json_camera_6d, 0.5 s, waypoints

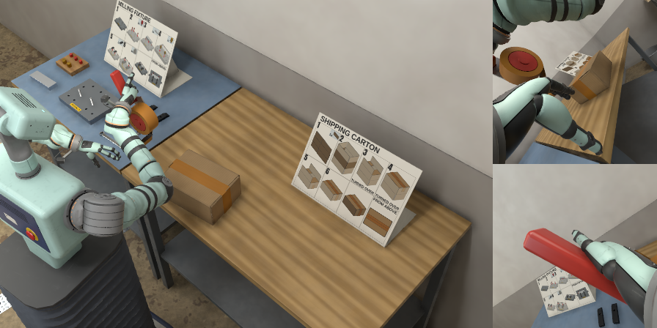R -444 -286 2059, -52 -57 63, 85 -45 29, 0, tips 55 81 66, 18 31 65, 4 33 60. L -515 -9 2150, 53 62 58, -84 29 46, 81, tips 13 11 103, 18 -89 104, 3 -90 105. Base. Camera 1643, -5 -68 -73
{"right": {"position": [-0.444, -0.286, 2.059], "rotation": [-0.112, -0.687, -0.718, 0.845, -0.446, 0.295], "gripper": 0.000, "thumb": [0.055, 0.081, 0.066], "index": [0.018, 0.031, 0.065], "middle": [0.004, 0.033, 0.060]}, "left": {"position": [-0.515, -0.009, 2.150], "rotation": [-0.120, 0.727, -0.676, -0.839, 0.290, 0.461], "gripper": 0.081, "thumb": [0.013, 0.011, 0.103], "index": [0.018, -0.089, 0.104], "middle": [0.003, -0.090, 0.105]}, "base": [0.000, 0.000, 0.000]}

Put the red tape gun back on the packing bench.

{"right": {"position": [-0.442, -0.287, 2.056], "rotation": [-0.117, -0.689, -0.715, 0.845, -0.447, 0.293], "gripper": 0.000, "thumb": [0.054, 0.080, 0.067], "index": [0.018, 0.033, 0.059], "middle": [0.004, 0.036, 0.053]}, "left": {"position": [-0.518, -0.013, 2.152], "rotation": [-0.123, 0.728, -0.675, -0.840, 0.285, 0.461], "gripper": 0.081, "thumb": [0.012, 0.010, 0.103], "index": [0.018, -0.089, 0.104], "middle": [0.003, -0.090, 0.105]}, "base": [0.000, 0.000, -0.001]}
